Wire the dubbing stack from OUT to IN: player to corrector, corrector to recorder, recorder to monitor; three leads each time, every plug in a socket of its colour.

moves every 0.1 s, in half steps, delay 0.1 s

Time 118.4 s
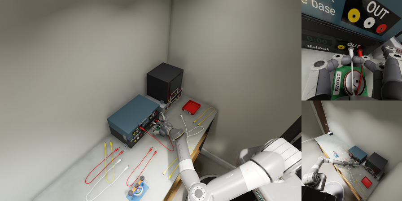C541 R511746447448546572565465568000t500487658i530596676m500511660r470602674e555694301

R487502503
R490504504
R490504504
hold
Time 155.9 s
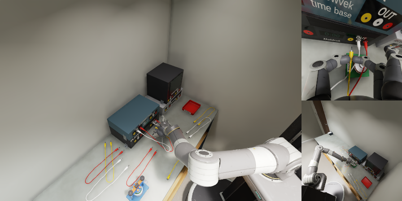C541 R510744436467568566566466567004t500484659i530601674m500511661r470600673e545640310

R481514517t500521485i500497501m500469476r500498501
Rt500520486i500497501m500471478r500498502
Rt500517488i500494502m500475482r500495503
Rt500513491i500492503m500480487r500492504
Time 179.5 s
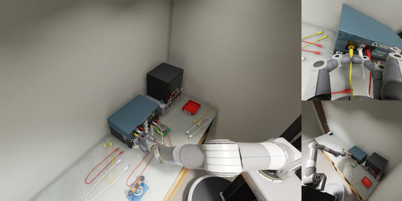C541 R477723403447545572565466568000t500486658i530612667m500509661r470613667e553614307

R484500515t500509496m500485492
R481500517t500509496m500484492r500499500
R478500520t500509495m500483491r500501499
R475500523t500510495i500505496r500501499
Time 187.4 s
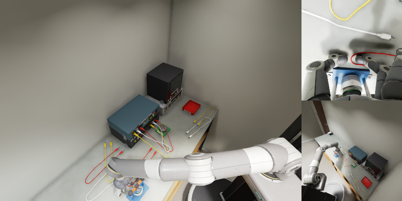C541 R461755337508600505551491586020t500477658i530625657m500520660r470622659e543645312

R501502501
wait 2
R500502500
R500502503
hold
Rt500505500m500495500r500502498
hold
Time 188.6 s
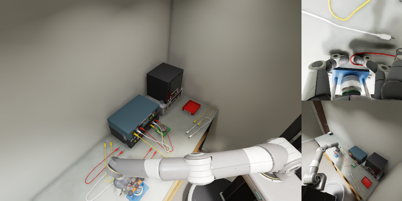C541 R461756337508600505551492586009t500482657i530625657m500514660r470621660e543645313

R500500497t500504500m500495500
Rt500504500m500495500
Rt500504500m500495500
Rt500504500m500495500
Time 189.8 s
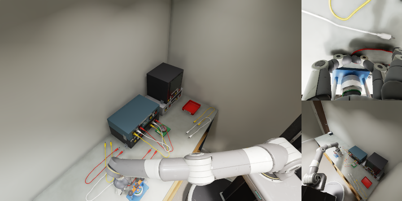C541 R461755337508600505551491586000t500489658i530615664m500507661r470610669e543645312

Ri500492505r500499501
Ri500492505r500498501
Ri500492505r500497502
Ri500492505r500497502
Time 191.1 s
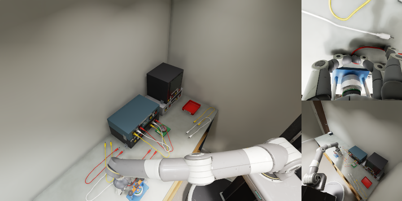C541 R461755337508599506551491586000t500489658i530602673m500507661r470606671e544645312

R473496473504500499500i500495502
R466498468i500496502
R472500477501500499500
R477498486
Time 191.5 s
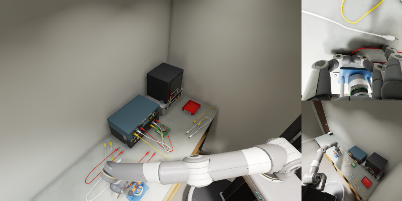C541 R456754331509599508551488585000t500489658i530596676m500507661r470603673e542654315

R480500483
R478500482i500499500
R487502482
R496502490e501542526
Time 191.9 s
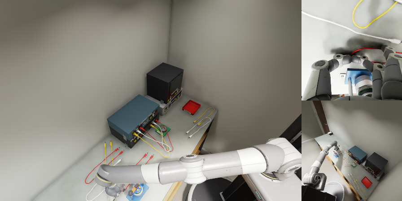C541 R452754328509599509551488585000t500489658i530594676m500507661r470603673e542666322

Re501524516
hold
hold
hold
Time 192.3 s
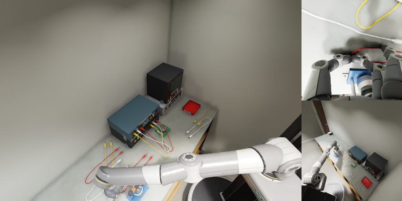C541 R452754327509599509551488585000t500489658i530595676m500507661r470603673e542669324

hold
R499500499t500521484i500501500m500466471r500506496
Rt500510492i500510495m500481483
Rt500493498i500517491m500506495r500512492
R500502503t500482500i500522487m500521499r500519486
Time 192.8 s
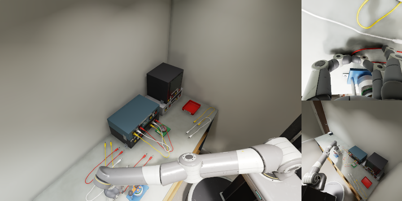C541 R451754327509599508551488585000t500489658i530597675m500507661r470604673e542669324

Rt500479501i500519487m500523500
Rt500485501i500512490m500517502r500509493
Rt500494500m500506500r500505496
Ri500505496m500501500r500504496
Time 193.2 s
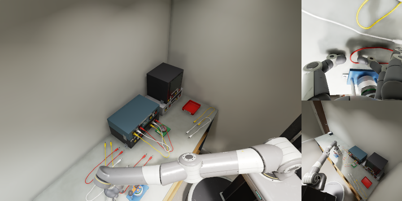C541 R451754327509599508551488586035t500470658i530620661m500528660r470621660e542669324

R501498499i500505496
Rr500503497
R500500497r500505496
Rr500503497
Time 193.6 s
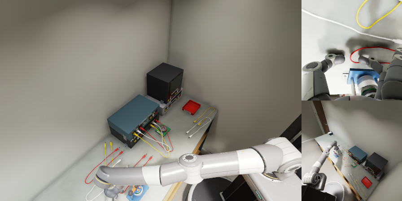C541 R452754327509599508551488585035t500470658i530624658m500528660r470621660e542668322

R500500497r500503497
Rr500501499
Rt500505500m500495500
R501498501
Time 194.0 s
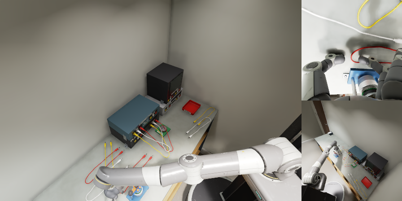C541 R451754326509599508551488586035t500470658i530624657m500528660r470625657e542668322

R500482503500502500500m500495500
R498456504501504501500t500503500m500496500
R496426514501514504500m500497500
R493400522502526509500t500503500
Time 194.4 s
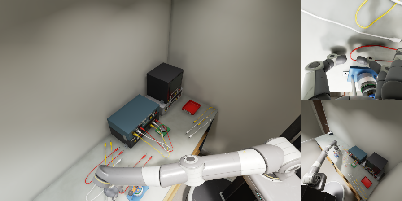C541 R451750327509599508552489585025t500474658i530624657m500523660r470625657e542663318

R491384532505536512500t500500499m500497499r500499501
R489382536506542513500t500505497i500497503m500491496r500494505
R488384540509546513500t500501499i500500499m500498499r500499500
R489390545511550512500t500504499i500498502m500494498r500496503
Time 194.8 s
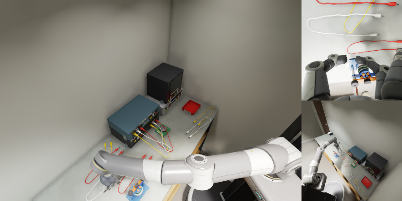C541 R449723334501600510576493565016t500477656i530623658m500516658r470622659e545641309

R496402549513552512500t500500502i500502498m500505503r500504497
R504420555516552512500
R518446559521552508500t500499501m500505502e507490483
R533480564522550504500i500503497e504510475
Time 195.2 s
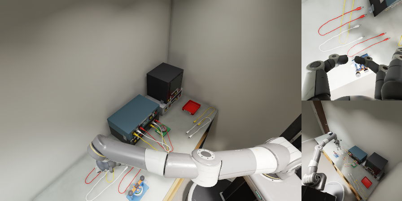C541 R448704345498598519594496534017t500478658i530623659m500519660r470625657e546635309

R547514568525548501500
R560546570526544496500
R565568568527542492500
R566586562529540490500
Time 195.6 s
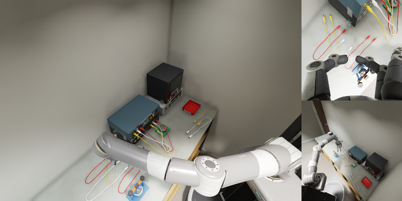C541 R460707362509592537600493493019t500478658i530622659m500520660r470625657e547642301

R562594552530536489500
R560598543531536486500
R549594534529532488500
R541588525526526487500
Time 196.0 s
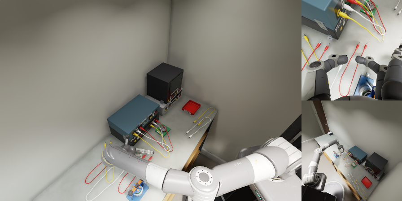C541 R474728373529581551592491463019t500478658i530622659m500520660r470625657e545661303

R530570516520520490500
R521550508513514494500
R511530503507508496500
hold
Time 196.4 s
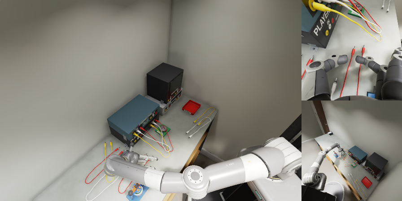C541 R480740376541571557586491450019t500478658i530622659m500520660r470625657e545671310

hold
hold
hold
R500500500
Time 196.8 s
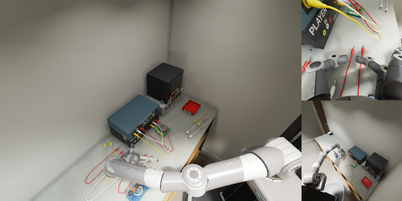C541 R480742376542570557585491449019t500478658i530622659m500520660r470625657e545672312

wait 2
Re496486504
Re494478505
Re494478505
Re494478508
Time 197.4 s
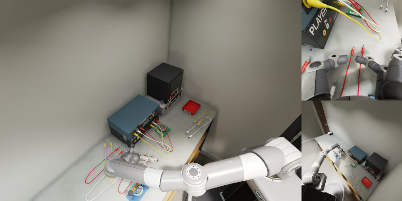C541 R480742376542570557585491449019t500478658i530622659m500520660r470625657e544669312

Re494476508
hold
R501500501e495482510
Re495480512
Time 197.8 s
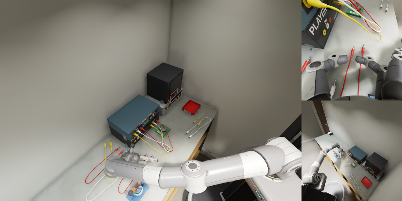C541 R480742376542570557585491449019t500478658i530622659m500520660r470625657e543664314

R500500500500500500500e494482514
Re494484514
hold
hold
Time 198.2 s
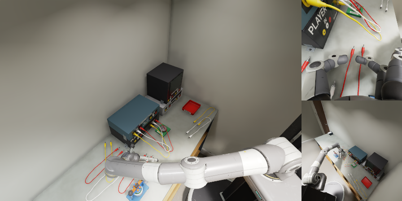C541 R480742376542570557585490449019t500478658i530622659m500520660r470625657e542661316

hold
R509516508
R517534517
R523544520
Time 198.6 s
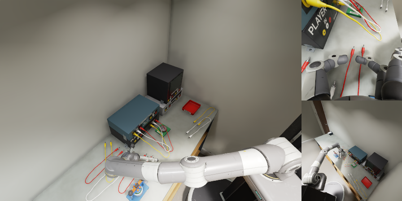C541 R482744377542570557585491449019t500478658i530622659m500520660r470625657e543661316

R522544518
R516540515
R511530509
R505516506
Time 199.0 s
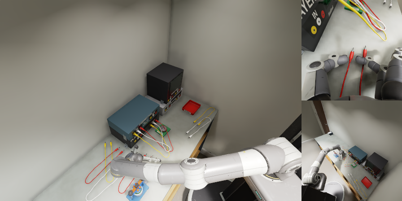C541 R485753381542570557585490449019t500478658i530622659m500520660r470625657e543663316

R501504501r500499501
hold
hold
Rt500504500i500503498m500496500
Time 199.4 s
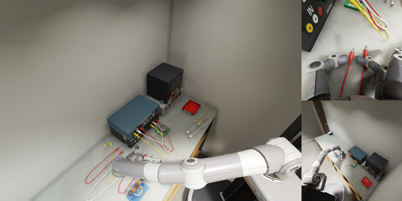C541 R486754381543570557585490449019t500478658i530622659m500520660r470626656e543664316

Rt500505500m500495500
Rm500495500
R500502500501500501500t500504500m500495500
Rt500503500m500495500
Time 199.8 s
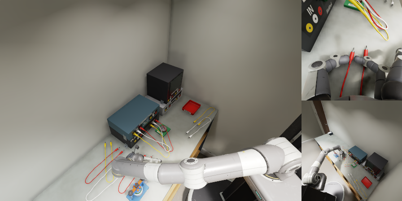C541 R486755381543570557585490449009t500482658i530624657m500515660r470626656e543664316

Rt500503500m500495500
Rt500499500m500499500
Rt500507495i500497503m500488492r500497503
Rt500514490i500493506m500476482r500493506
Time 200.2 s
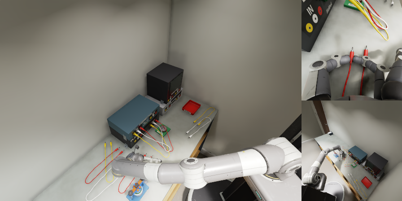C541 R486755381543570557585489449006t500484658i530624657m500512660r470626656e543664316

Rt500521486i500493506m500468475r500490508
Rt500520486i500492506r500491508
Rt500522485i500492506m500467475r500493506
Rt500523484i500492506r500493506
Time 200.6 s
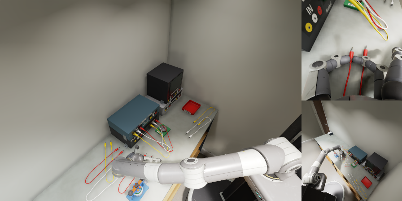C541 R486754381543571556585489449004t500484658i530616664m500511660r470624657e543664317

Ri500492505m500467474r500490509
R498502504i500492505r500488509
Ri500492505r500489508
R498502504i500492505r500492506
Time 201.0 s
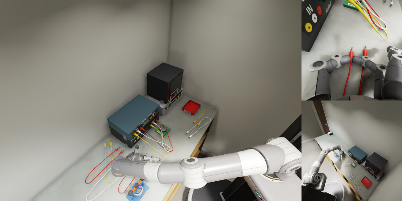C541 R487754381543571556585488449004t500484659i530606671m500512660r470621660e543664317

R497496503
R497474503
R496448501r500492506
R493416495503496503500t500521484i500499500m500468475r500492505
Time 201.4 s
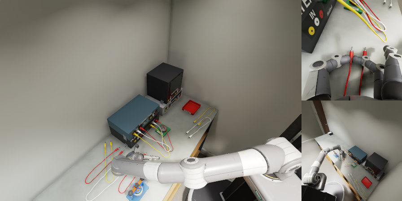C541 R486749382543571557585490449004t500484659i530599675m500511660r470614665e543660314

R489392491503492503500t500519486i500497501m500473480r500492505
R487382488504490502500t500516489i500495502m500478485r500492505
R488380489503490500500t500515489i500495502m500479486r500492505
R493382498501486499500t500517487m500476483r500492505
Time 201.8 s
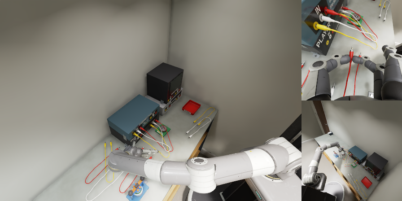C541 R483724379537570561589492455004t500484659i530595677m500511660r470605671e545642306

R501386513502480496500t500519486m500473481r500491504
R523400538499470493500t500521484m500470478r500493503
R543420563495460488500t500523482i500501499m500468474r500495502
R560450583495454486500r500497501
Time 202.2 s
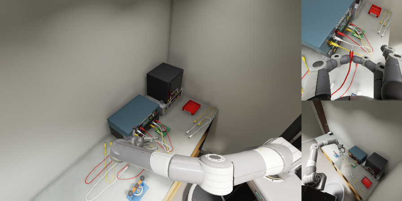C541 R486704385528570566595488472004t500484659i530593677m500511660r470596675e550627300

R567478593495452483500m500468475r500498501
R570498596497452481500
R571508598501452483500
R572518599504452486500
